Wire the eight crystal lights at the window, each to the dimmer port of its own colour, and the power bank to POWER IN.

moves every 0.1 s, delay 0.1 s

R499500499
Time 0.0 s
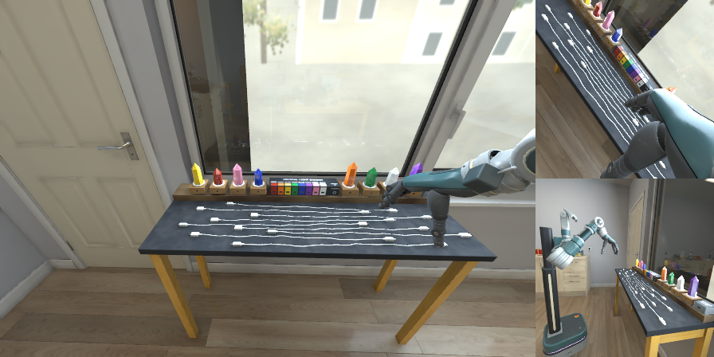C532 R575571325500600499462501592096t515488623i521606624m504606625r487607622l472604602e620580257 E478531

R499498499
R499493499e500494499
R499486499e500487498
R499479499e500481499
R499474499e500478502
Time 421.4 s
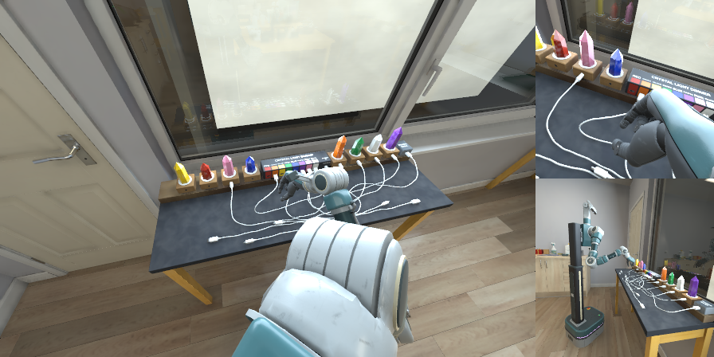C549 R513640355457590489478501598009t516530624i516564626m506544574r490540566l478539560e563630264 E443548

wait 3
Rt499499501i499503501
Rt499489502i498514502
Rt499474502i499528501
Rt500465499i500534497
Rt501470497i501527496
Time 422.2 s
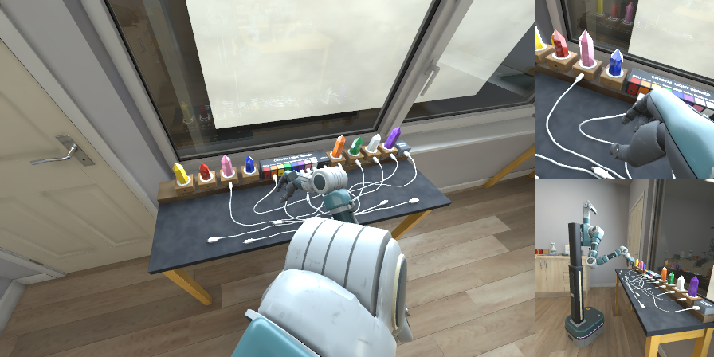C549 R513640355457590489478501598047t514506626i514591627m506544574r490540566l478539560e563630264 E442548

hold
hold
Rt500497499
Rt500499500i500496501
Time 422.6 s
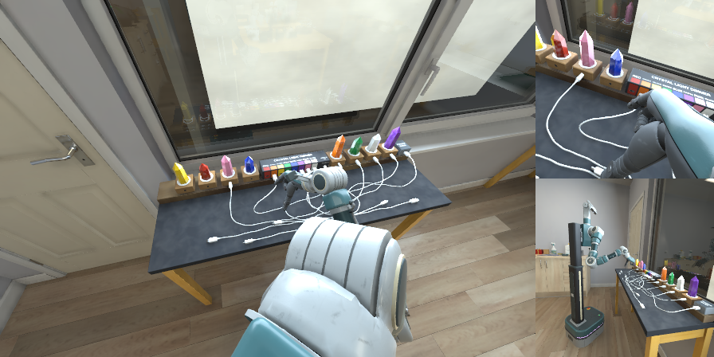C549 R513640355457590489478501598072t515488623i515606624m506544574r490540566l478539560e563630264 E442548

R500504495t500505501i500489502e505497495
R502511489t500511501i500486501e513492486
R504521482t500514501i500486495e520486477
R505530478i500489489e523482472
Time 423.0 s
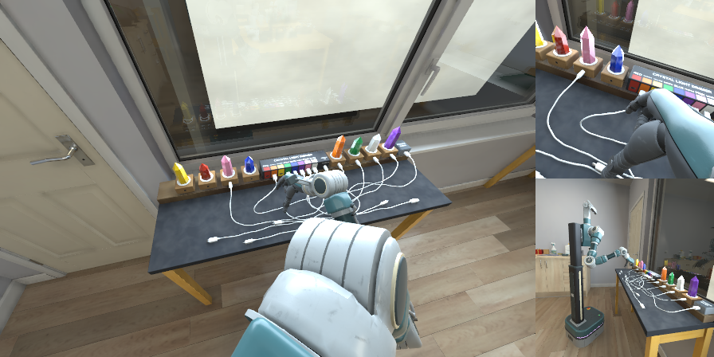C549 R514646350457590489478501598050t515501626i515587622m506544574r490540566l478539560e567627259 E442548

R504536480t500506499i501488483e524480476
R502538486500499500500t500502497i501490487e523480486
R501537493t500506493i501490494e520483497
R500533497t500511485i501490499e515487503
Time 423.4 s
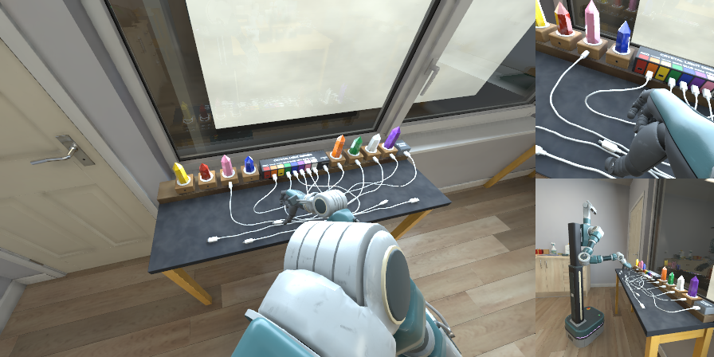C549 R515659346457590489477502597038t516506623i516575608m506544574r490540566l478539560e576619253 E442548

R499527499t500511484i501489500e509492504
R499520499500500500500t501509489i501495500e503498503
R499512499t501509495i500496500
R499505499t501510499i500498500
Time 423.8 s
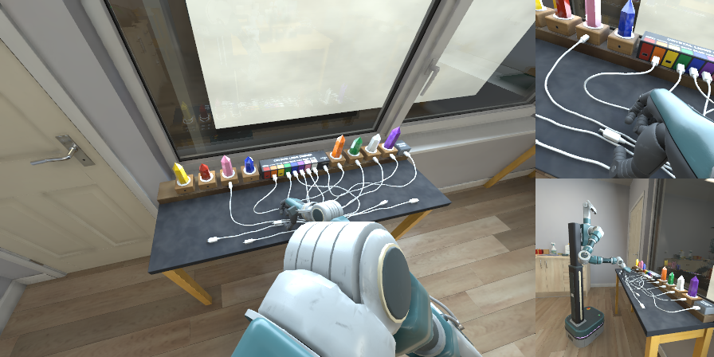C549 R515667346457589488477502597020t516520607i517566608m506544574r490540566l478539560e578618253 E442548

Rt501510500
Rt500503498i501494497m500500499r500500499l501500499
Rt500499500i500499500m500499500r500500501l501500500
Rt501501500i500501500r500500501
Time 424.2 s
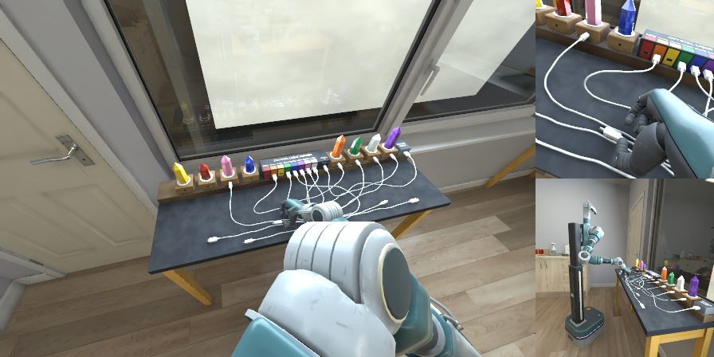C549 R515668346457590488477502597011t517526606i518562607m506543574r490540566l479539559e578618253 E442548

R498501499501501500500t501503500m500500501
R495504498502503500500t501505498i501495498m500500499r500500499l500500499e498501496
R494506497503504500500t501511495i502489494m500500497r500500497l500500497e497501494
R494506496504504500500t500500501i500501501m500500501r500501500l500500501e497501493
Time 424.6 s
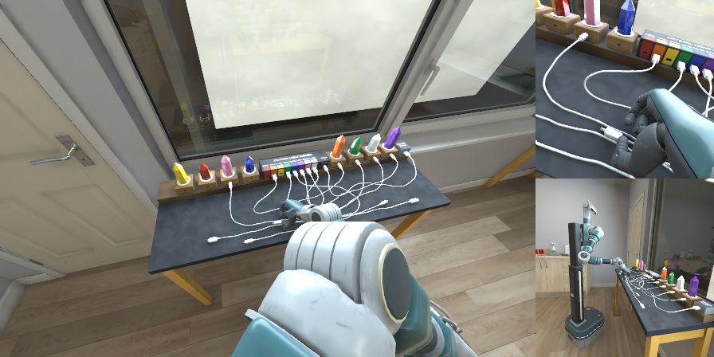C549 R514669345457590492480499598003t518533604i519558605m506543573r490540565l479539558e577618251 E442548

R494506497504503500500m500500502r500500501l500500501e497501493
R495507497503503500500e497501495
R497507498502502500500i499503501e500499499
R498508499e504498502
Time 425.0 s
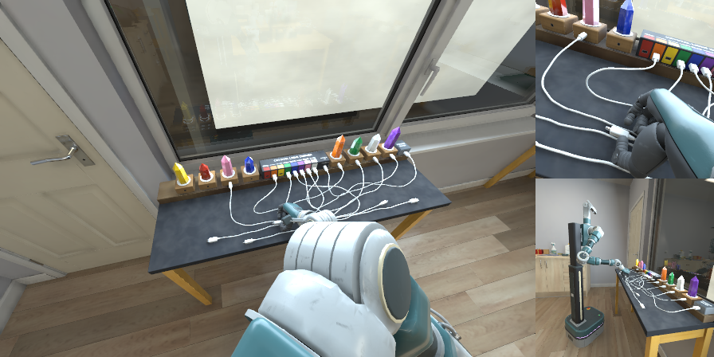C549 R512672345456590498485495599008t518530607i518563608m506543575r490540566l479539559e576619249 E442548

R499506500e505497505
hold
hold
hold
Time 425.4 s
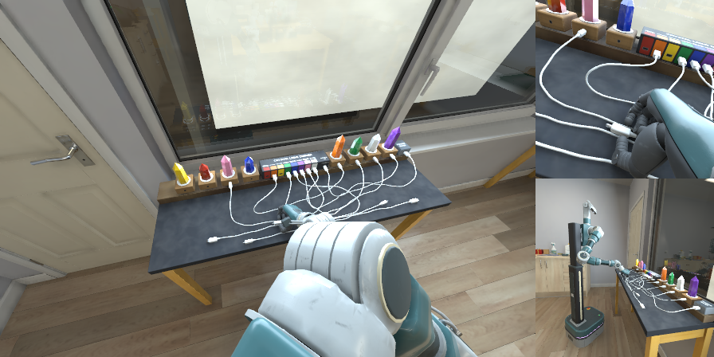C549 R512674345456590498485495599009t518530607i518564608m506543575r490540566l479539559e577618250 E442548

R499499499t500504500i501496500
R499499499t500505500i501495500
R499499499i501495500
Ri500495500
Ri500495500
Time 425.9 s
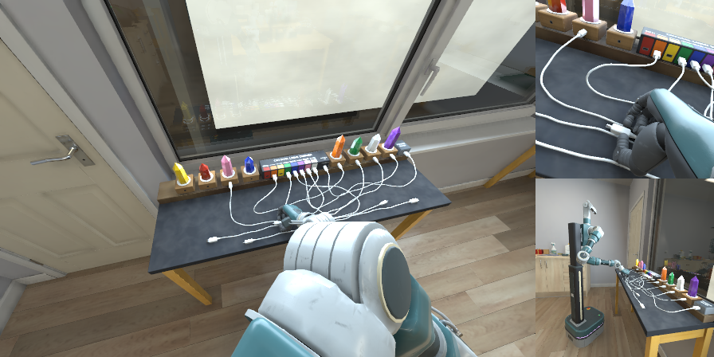C549 R512674345456590498485495599002t518534607i518559608m506543575r490540566l479539559e577618250 E442548

Rt500499499i500498499
Rt500503497i501496497m500500497r500501498l500500498
Rt501507495i502493495r500500497
Rt501508496m500500497r500500497l501500497
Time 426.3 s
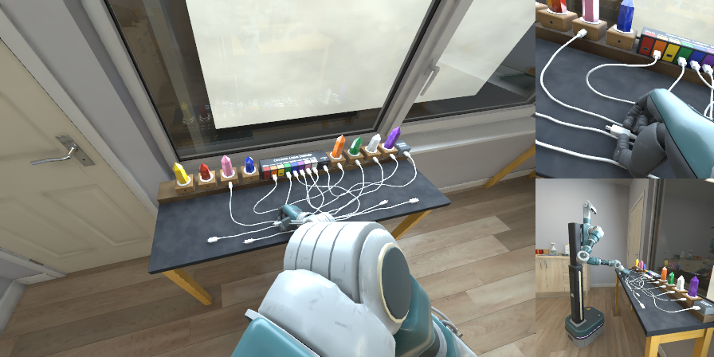C549 R512674345456590498485495599001t518534606i519557608m506543572r490540564l479539558e577618250 E442548

Rt501509496i501491496m500500497r500500497
Rm500500497r500500497l501501498
R497497499m500500497r500500497l501500498
R492493499500501500500t501510495i502491495m500500497r500500497l500500498e499501501
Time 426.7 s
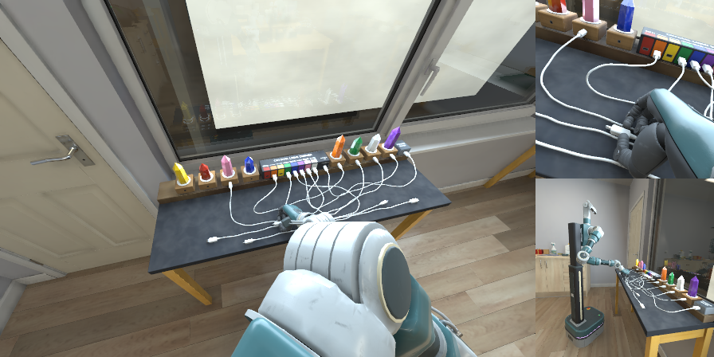C549 R512673344456590498485495599001t518534606i518557608m506543569r490540561l479540555e577618250 E442548

R485491499e498503504
R477494499499502501500m500500497r500501497l500500498e494508506
R472496500499503501500e489512509
R470498501498504500500e487513511
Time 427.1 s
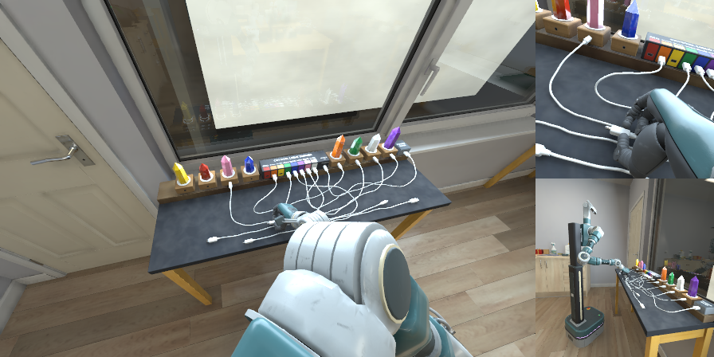C549 R503670344456590498488496599001t518534606i519557608m506543565r490541558l479539553e574621251 E442548

R470499503499504500500m500501498r499501499l500501499e487512514
R471500505499504500500e487512517
R471501506499503500500e487511519
R472500507498503500500m500501499r500501499l500501499e487511521
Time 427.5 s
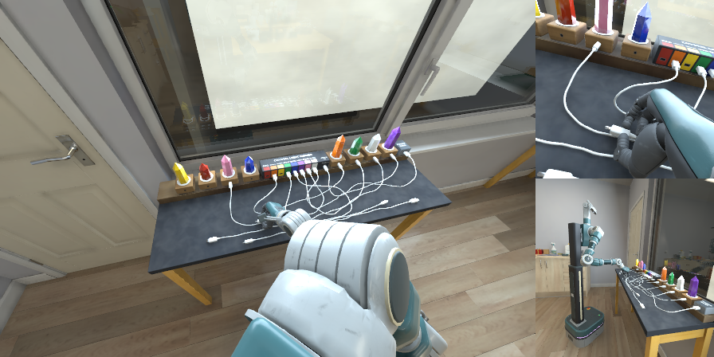C549 R493671346456590499493498600001t518534606i519557608m506544563r490542557l478540552e569626257 E442548

R473501507498503500500e488509522
R475502508499504500500e486510519
R480504506i502490494r500501499
R487506503
